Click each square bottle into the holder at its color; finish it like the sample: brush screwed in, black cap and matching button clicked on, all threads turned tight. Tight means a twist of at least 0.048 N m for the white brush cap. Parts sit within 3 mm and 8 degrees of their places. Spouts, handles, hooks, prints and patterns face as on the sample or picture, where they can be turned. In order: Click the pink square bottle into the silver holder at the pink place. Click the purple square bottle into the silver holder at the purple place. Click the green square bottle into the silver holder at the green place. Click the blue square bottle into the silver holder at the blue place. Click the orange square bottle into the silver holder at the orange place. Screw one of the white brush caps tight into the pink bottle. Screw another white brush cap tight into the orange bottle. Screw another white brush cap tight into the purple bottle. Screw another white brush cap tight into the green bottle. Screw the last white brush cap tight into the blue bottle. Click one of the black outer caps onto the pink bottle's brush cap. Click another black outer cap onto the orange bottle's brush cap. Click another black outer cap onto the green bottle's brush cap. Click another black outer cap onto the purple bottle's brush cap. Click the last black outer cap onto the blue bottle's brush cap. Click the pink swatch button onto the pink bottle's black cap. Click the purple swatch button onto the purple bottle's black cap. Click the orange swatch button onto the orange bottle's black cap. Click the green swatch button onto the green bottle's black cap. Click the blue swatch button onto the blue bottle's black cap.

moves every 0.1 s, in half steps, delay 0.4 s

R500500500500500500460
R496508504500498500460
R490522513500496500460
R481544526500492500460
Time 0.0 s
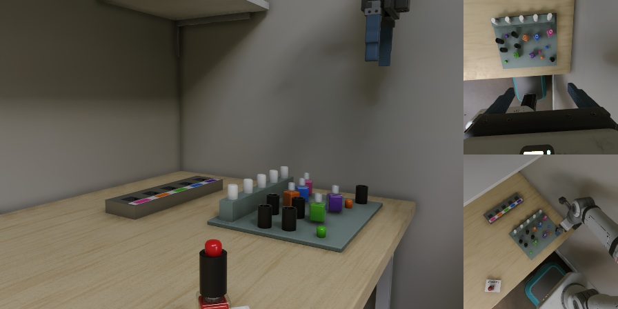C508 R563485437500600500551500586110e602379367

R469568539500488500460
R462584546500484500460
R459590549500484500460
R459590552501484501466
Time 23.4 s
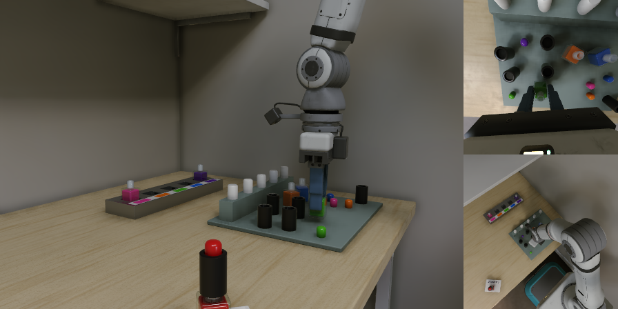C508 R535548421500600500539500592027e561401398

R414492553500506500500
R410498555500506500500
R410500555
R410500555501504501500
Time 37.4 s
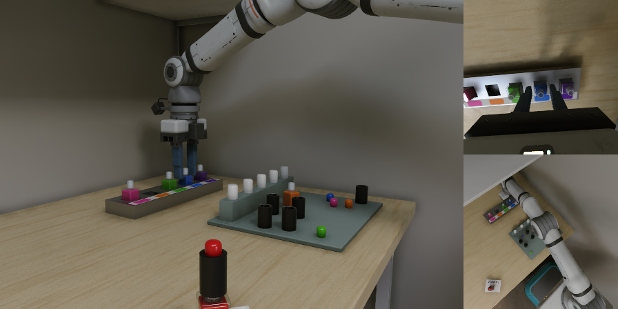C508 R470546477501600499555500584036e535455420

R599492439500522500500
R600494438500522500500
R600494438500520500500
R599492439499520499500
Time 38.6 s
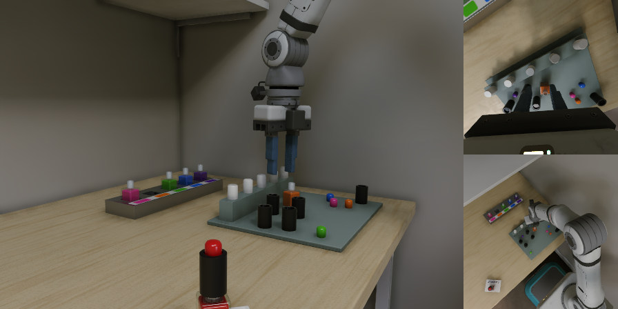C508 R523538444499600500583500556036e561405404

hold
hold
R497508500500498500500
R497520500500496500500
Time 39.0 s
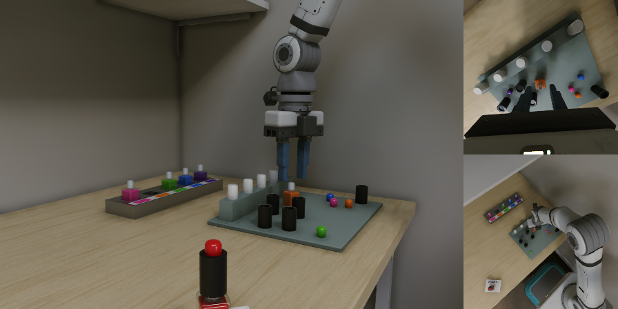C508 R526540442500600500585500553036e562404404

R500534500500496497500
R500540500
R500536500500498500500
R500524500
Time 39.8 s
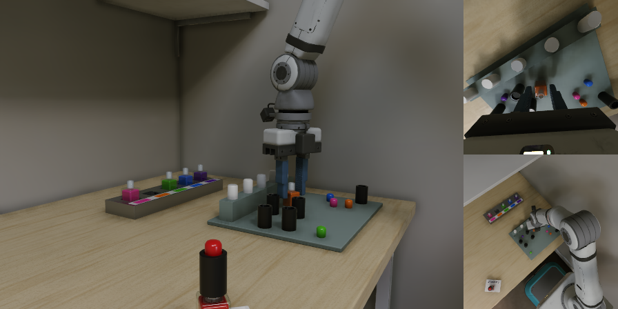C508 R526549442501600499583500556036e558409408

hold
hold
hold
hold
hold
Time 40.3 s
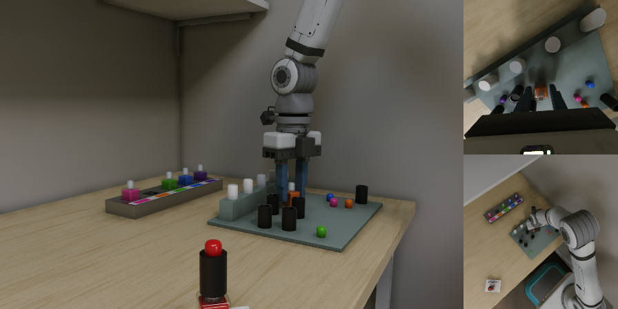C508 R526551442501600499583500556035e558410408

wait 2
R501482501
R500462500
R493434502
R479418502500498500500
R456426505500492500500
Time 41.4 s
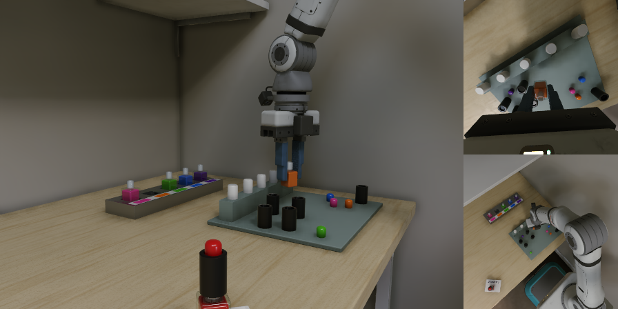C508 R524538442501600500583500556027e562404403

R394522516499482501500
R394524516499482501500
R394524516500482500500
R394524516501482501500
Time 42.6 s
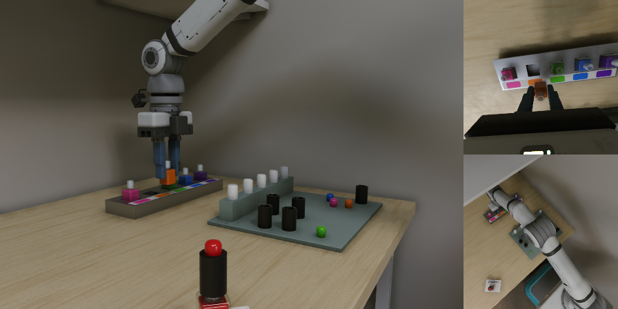C508 R464542451502600499558500581027e530442407

hold
hold
hold
R500508500
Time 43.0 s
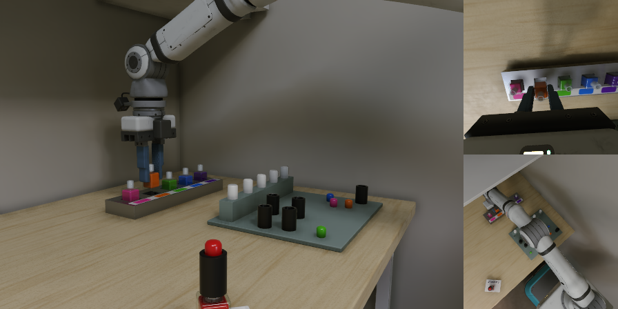C508 R455544453502600499554500584027e527450407

R499516501
R499522501
R500524500
R501526499
R501526499
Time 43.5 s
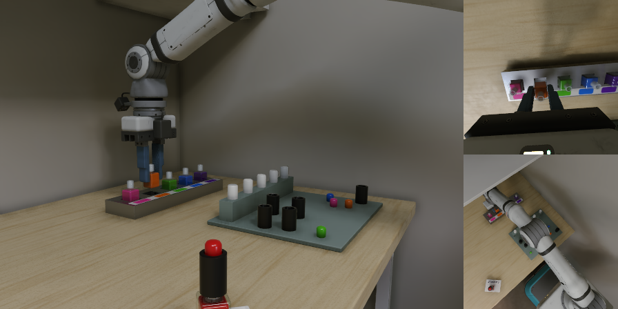C508 R456544453501600499554500584027e527450407

R501522499
R503528497500500500500
hold
hold
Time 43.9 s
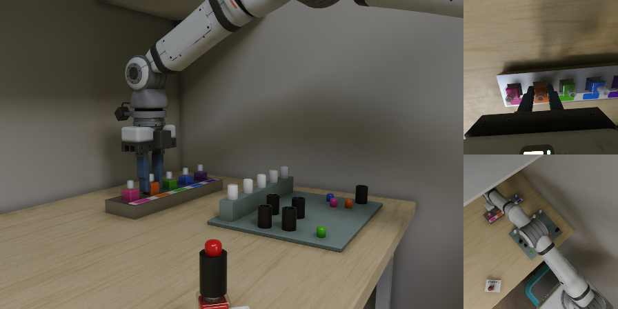C508 R455550453501600499554500584027e526454407

R501520499
R501512499
R500504500
R500496500
R499494501
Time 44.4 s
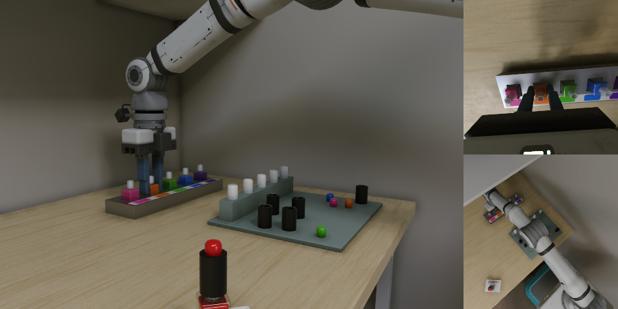C508 R455550453501600500554500584027e526454408

hold
hold
R500500500
hold
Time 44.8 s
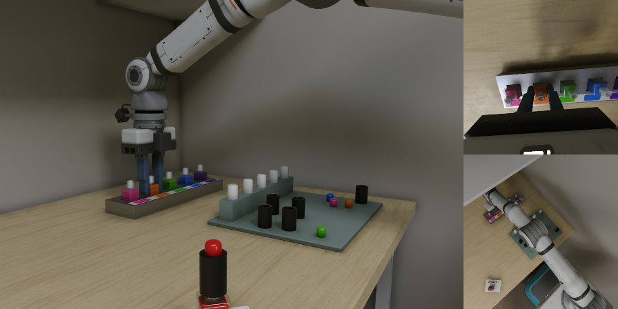C508 R455550453501600499554500584027e527453407

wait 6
R500500500500500500510
R500500500500500500509
hold
hold
hold
R500488500
R500470500
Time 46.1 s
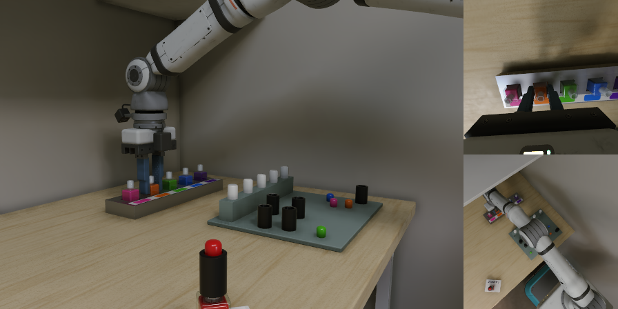C508 R455550453501600500554500584027e527453407

R506462497500498500500
R513468493500494500500
R528478482500484500500
R550486467500474500490
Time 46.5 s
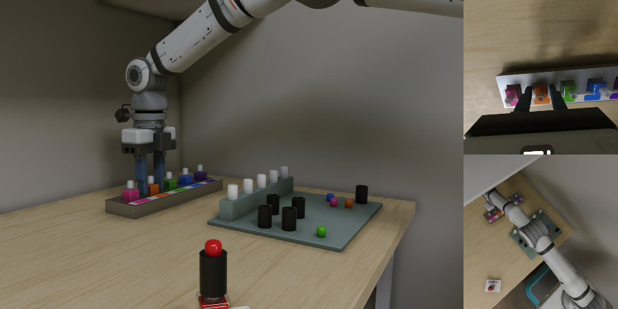C508 R455550453501600499554500584036e527453407

R568488457500466500500
R574488454500462500500
R571490454500462500500
R571490454500462500500
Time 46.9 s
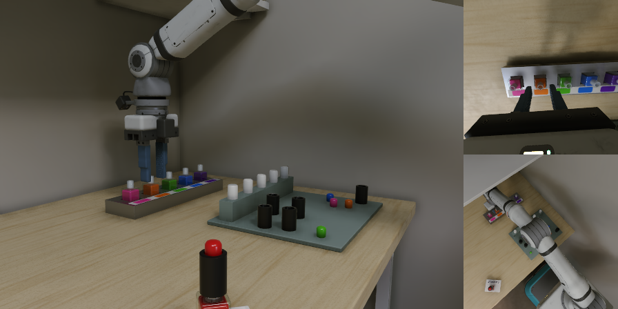C508 R458543451501600500549500587036e529445406

R572490453499462499500
R574490454499462499500
R572492456500464500500
R569490456500464500500
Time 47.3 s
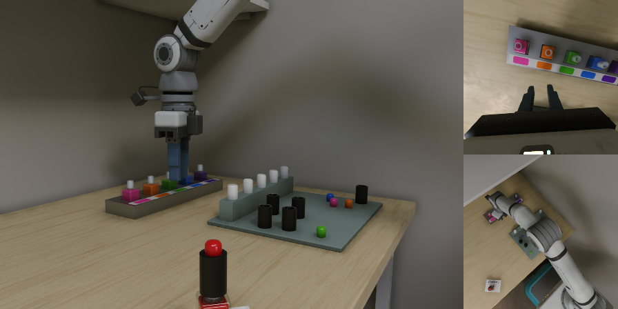C508 R473541442500600500524500597026e536427401

R557492463499470499500
R537498475499480499500
R519502488500488500500
hold
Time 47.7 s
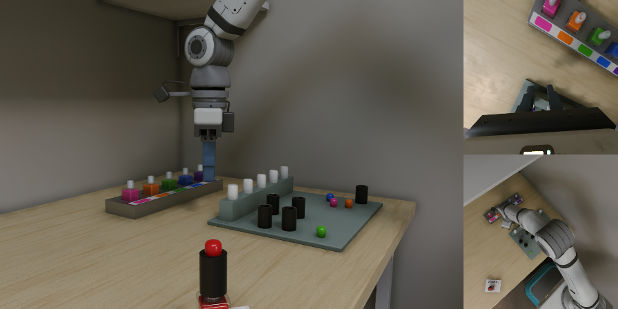C508 R486539433500600500499500600026e544414396

hold
hold
R500502500
R501514501
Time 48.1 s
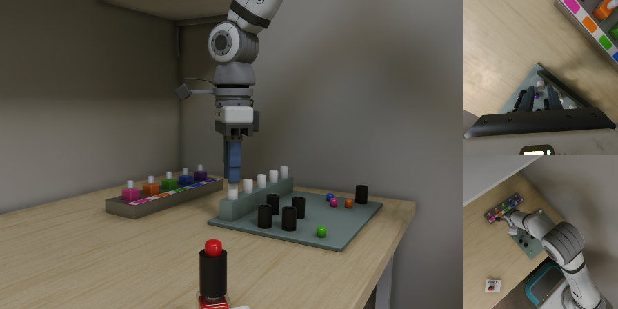C508 R497538426500600500479500598026e548408394

R500526503
R497532503
R499530501
R500518500
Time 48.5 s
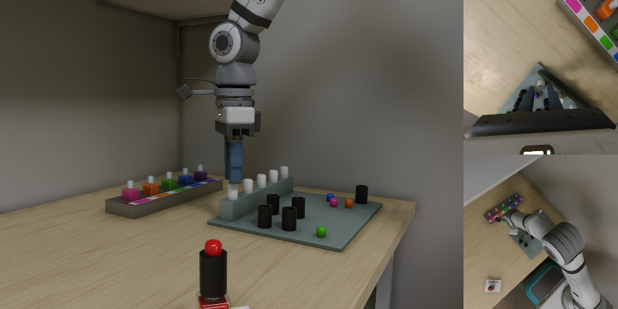C508 R497538426500600500479500598026e548408394

hold
hold
R501498499500500500474
hold
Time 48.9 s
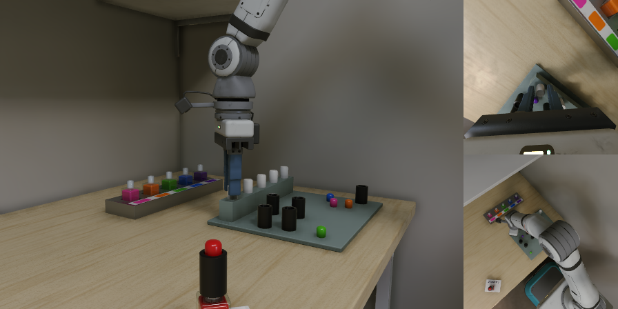C508 R497544427500600500479500598026e546412396

hold
hold
hold
hold
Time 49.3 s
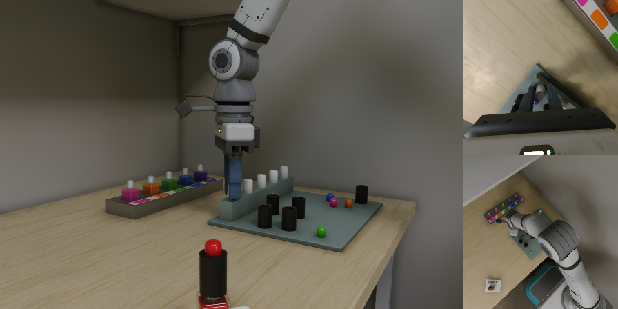C508 R497545426500600500479500598021e545412396

R500482500
R500462500
R500448500
R493446502499498499500
R468458511499486499500
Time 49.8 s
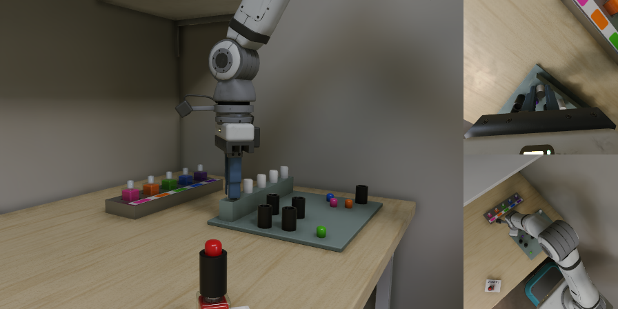C508 R497545426500600500479500598017e545412396

R441476519500472500500
R424490522500464500500
R416494525500460500500
R414496526500460500500
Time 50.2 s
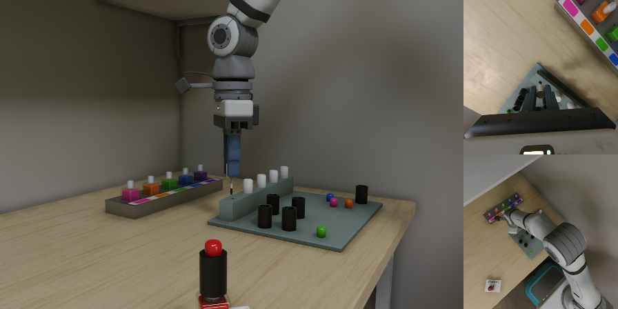C508 R496534427500600499477501597017e549407393

R413496525501460501500
R414496524501460501500
R416496525500460500500
R414496526499462501500
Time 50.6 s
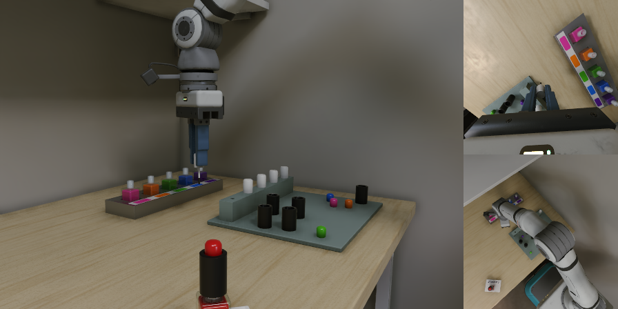C508 R479532432501600499452502588017e543414395

R417496524499462501500
R434496517501470501500
R454496514501474501500
R475496509500458503500
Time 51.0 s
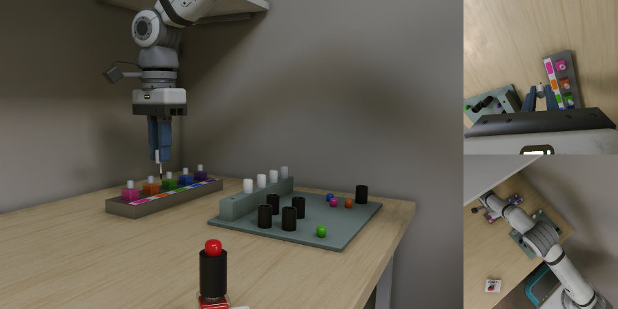C508 R461531438502600499428502569017e533427397

R492498503499434501500
R500500500500412500500
R501500501501400501500
R501500501499406501500
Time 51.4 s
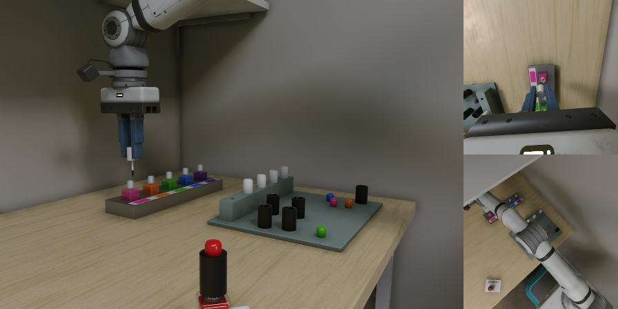C508 R448530441502600499413502550017e526442399

R501498501499424501500
R500500500500456500500
R501500499500484500500
hold
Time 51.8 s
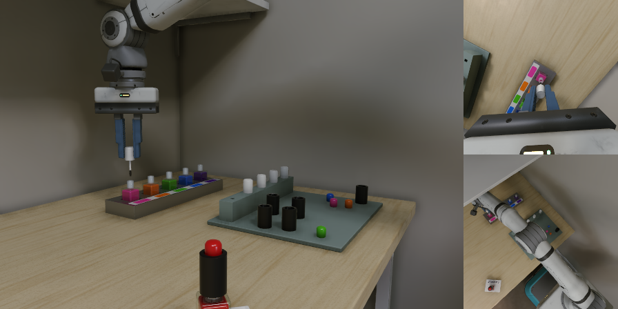C508 R448531441501600500400501496017e526443399

R500498500
hold
R500502500
R500510500
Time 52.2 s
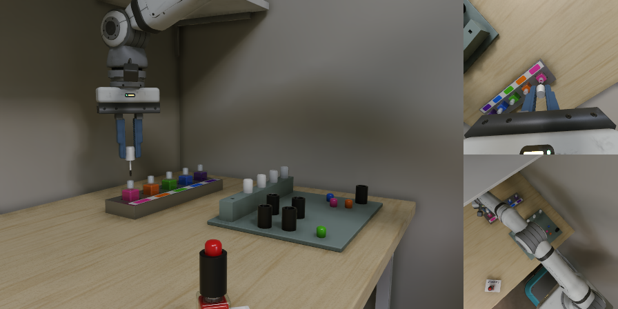C508 R448531441501600499408501460017e526443400

R497518500
R497532500
R500542500
R500536500501498501500
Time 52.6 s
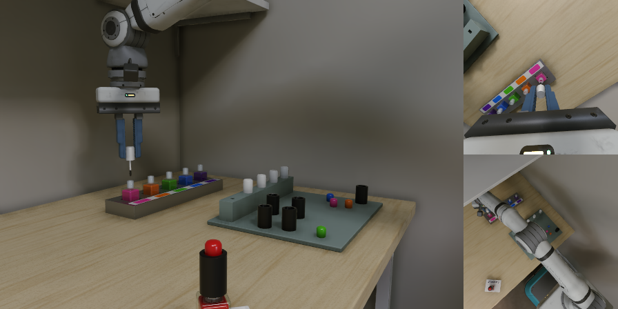C508 R448531441501600499408501460017e526443400

R500522500
R500510500500500500500
R501506499
R500504500
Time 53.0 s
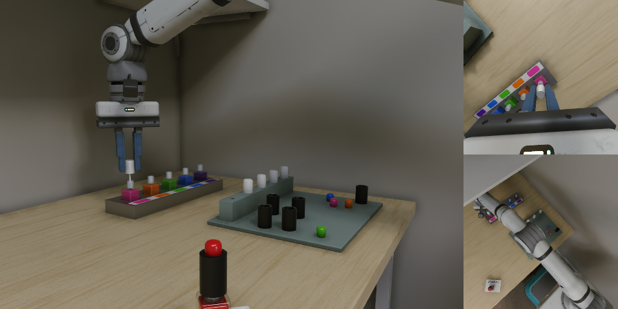C508 R448537441501600499408501460017e524447400

R500504500
hold
hold
R503504500
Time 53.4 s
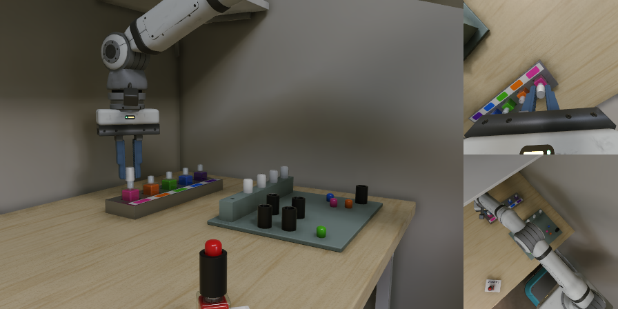C508 R447541441501600499408501460017e524449400

hold
hold
R500504500
hold
hold
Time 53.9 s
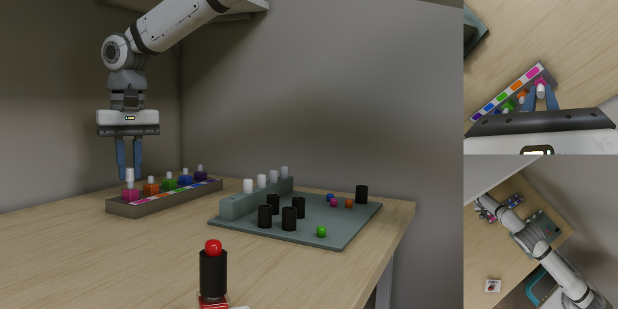C508 R448541441501600500408500460017e524449400

hold
hold
R500508500500500500505
R500516500500506500500
R500512500500540500500
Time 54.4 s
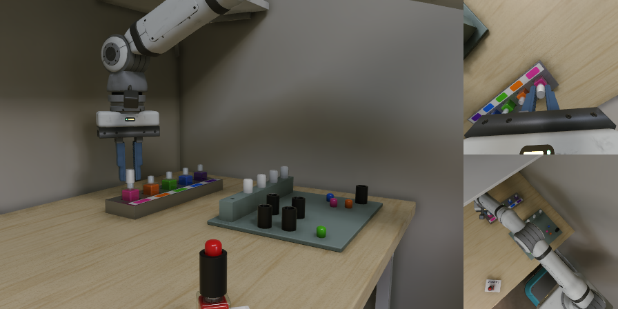C508 R448542441501600499408501460017e524449400

R500506500500576500500
R500506500501598499500
R500506500501608499500
R500504500500614500500
R499504501500614500500
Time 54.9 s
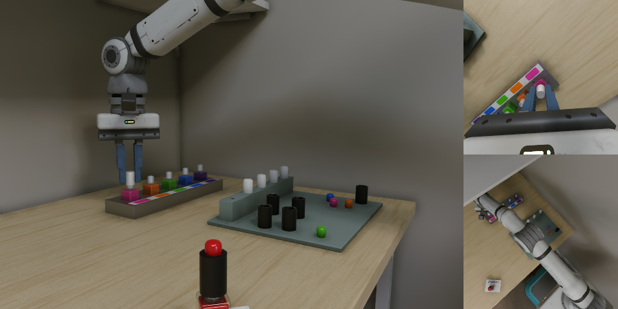C508 R448543441501600499404501471017e524450401

R499504501500614500500
R500504500501612499500
R500506500500612500500
R499504501500614500500
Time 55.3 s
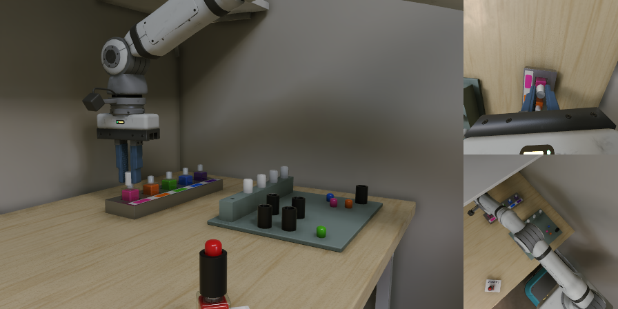C508 R448543441501600500411501545018e524450401

R499504501500614500500
R500506500500614500500
R500506500500614500500
R500504500500612500500
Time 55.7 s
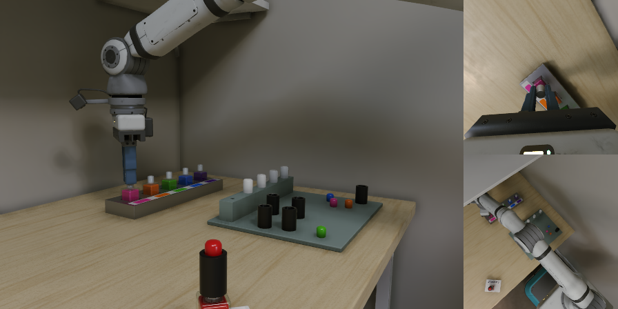C508 R448543441501600499473501596018e524450401

R501504501500612500500
R501504501500614500500
R501504501499614499500
R500506500499614499500
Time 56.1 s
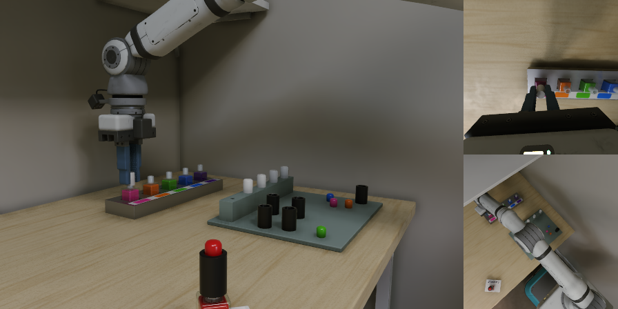C508 R448543441501600499553500585018e524450401

R500506500500612500500
R500506500501612499500
R500506500500614500500
R501506501500614500500
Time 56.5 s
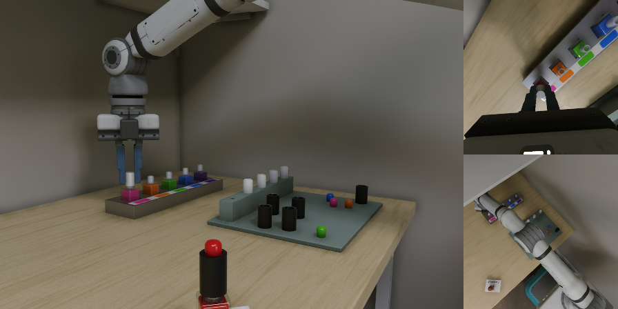C508 R448543442501600499598500518018e524450401

R501504501500614500500
R500504500500612500500
R500506500501606499500
R500504500501594499510
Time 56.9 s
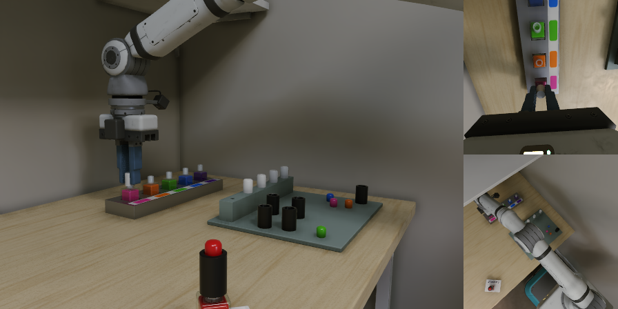C508 R448543441501600500580499440018e524450401

R500504500500558500506
R500504500500522500500
hold
R500500500500494500500
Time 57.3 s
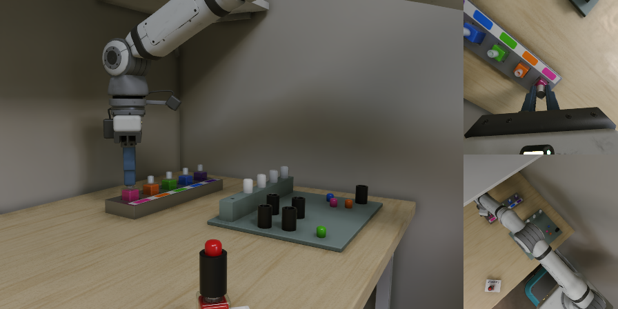C508 R448543441501600500511500401018e524450401

R501498501500466500500
R501498501500434500500
R500498500499408501500
R500496500499394501500
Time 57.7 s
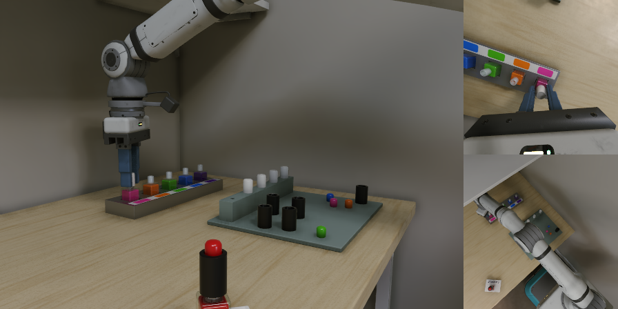C508 R448544441501600500485500401024e523451401

R500496500500390500500
R501498499500388500500
R501498499499388501500
R500498500499388501500
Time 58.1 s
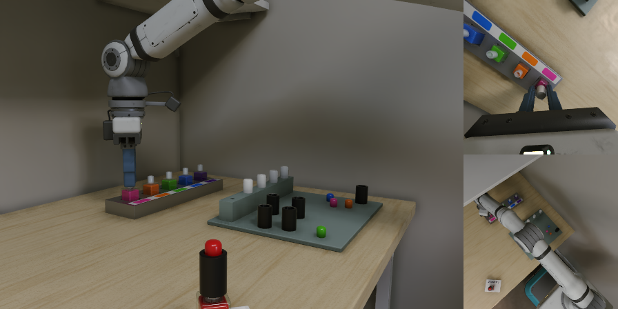C508 R448544442501600499528499404024e524450401

R500500500500388500500
R500502500500388500500
R500500500500388500500
R500498500500388500500
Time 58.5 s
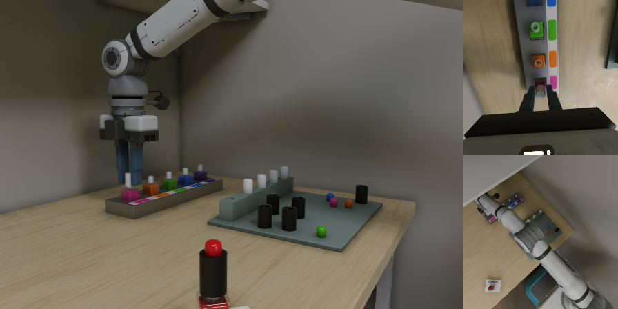C508 R448543441501600499585499447024e524450401

R501498499500388500500
R501500499500388500500
R500500500499388501500
R500500500499388501500
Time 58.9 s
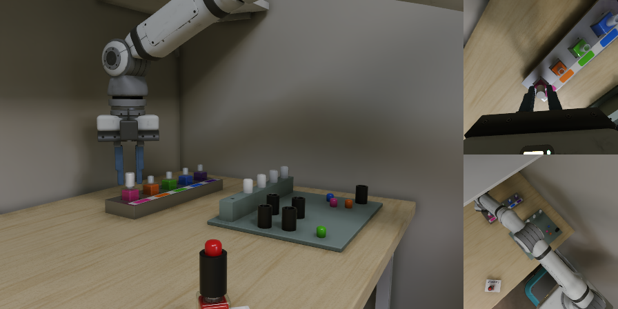C508 R448544442501600499596500527024e524450401

R501498501500390500500
R500498500500390500500
R500500500500388500500
R500500500500388500500
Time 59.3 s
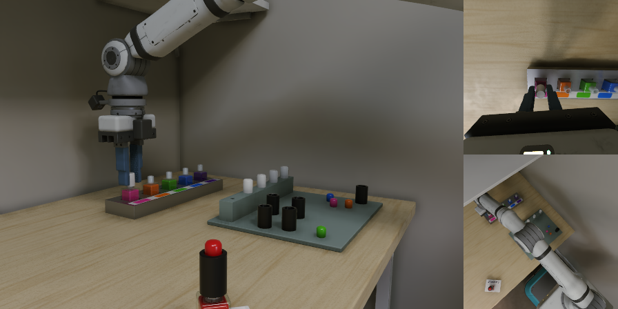C508 R448543441501600499536501593024e524450401

R500498500500388500500
R500498500500388500500
R500500500499388501500
R500500500499388501500
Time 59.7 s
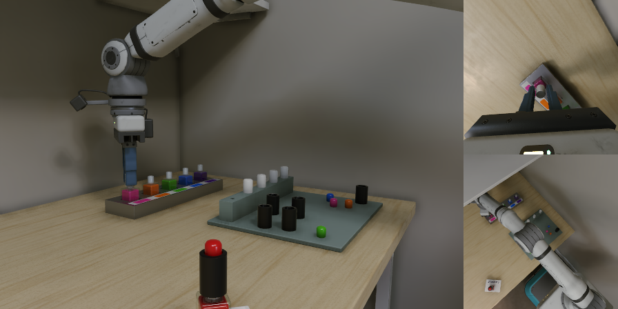C508 R448544442501600499456501590024e523451401

R500498500500388500500
R501498499500390500500
R501500499499400501500
R501500501499416501500
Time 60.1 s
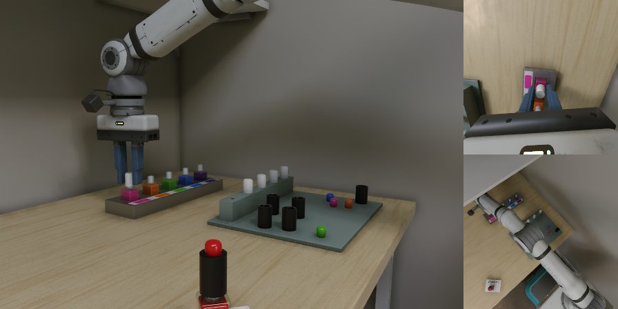C508 R448543442501600499404501527024e523451401

R501500501500450500500
R500500500
hold
R500500500501500501496
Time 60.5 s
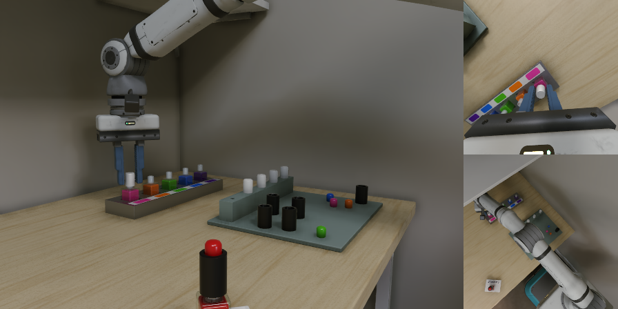C508 R448543441501600499413501450024e524450401

hold
hold
R500498500499500499496
hold
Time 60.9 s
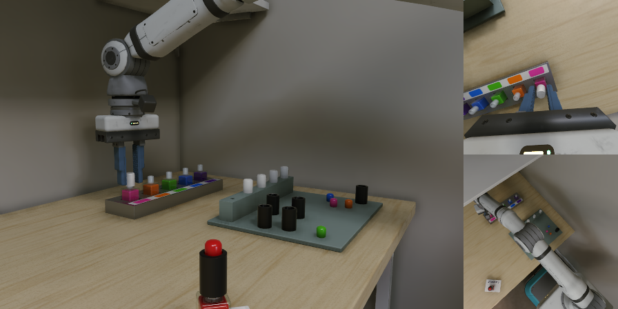C508 R448543442501600500426501433024e523450401

R501500501500500500496
hold
R500500500500500500496
hold
